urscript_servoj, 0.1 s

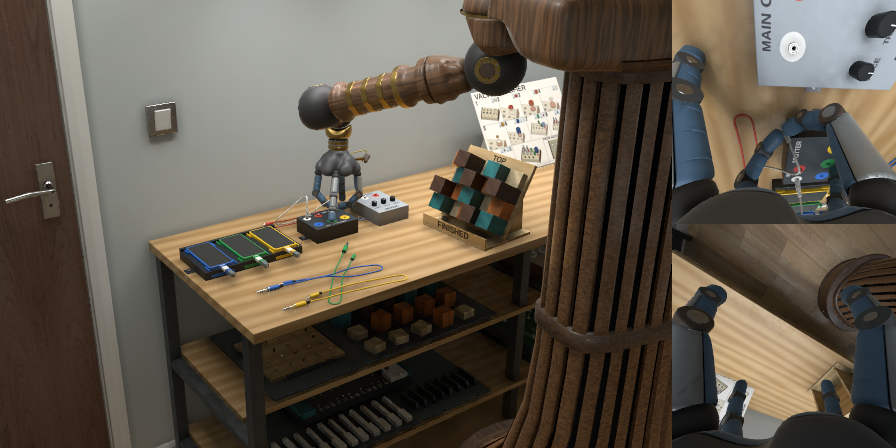R joints 101 83 -89 134 86 -96 -57, 411 -497 283, 0 0 -100, 0 100 0, 195, tips 0 -110 179, 109 0 179, 0 109 179, -109 0 179. L joints 43 72 -102 73 76 -82 95, 736 330 33, -13 8 -99, -49 -87 0, 3, tips 0 11 162, 130 0 169, 2 -12 163, -131 0 169. Torso joints 405. Base. Camera -1331 1165 938, 85 -34 -39, -38 -93 -1
servoj([1.7542, 1.4430, -1.5449, 2.3357, 1.4946, -1.6766, -0.9948]) # right
rq_move(0) # right
set_thumb([0.000, -0.110, 0.179]) # right
set_index([0.109, 0.000, 0.179]) # right
set_middle([0.000, 0.109, 0.179]) # right
set_ring([-0.109, 0.000, 0.179]) # right
servoj([0.7437, 1.2623, -1.7774, 1.2724, 1.3341, -1.4362, 1.6586]) # left
rq_move(251) # left
set_thumb([0.000, 0.011, 0.162]) # left
set_index([0.130, 0.000, 0.169]) # left
set_middle([0.002, -0.012, 0.163]) # left
set_ring([-0.131, 0.000, 0.169]) # left
set_torso([0.405])
set_base([0.000, 0.000, 0.0000])

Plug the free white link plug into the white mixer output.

servoj([0.7467, 1.2575, -1.7796, 1.2720, 1.3296, -1.4326, 1.6573]) # left
rq_move(255) # left
set_thumb([0.000, 0.010, 0.161]) # left
set_index([0.134, 0.000, 0.167]) # left
set_middle([0.001, -0.010, 0.161]) # left
set_ring([-0.134, 0.000, 0.167]) # left
set_base([0.000, 0.000, -0.0003])
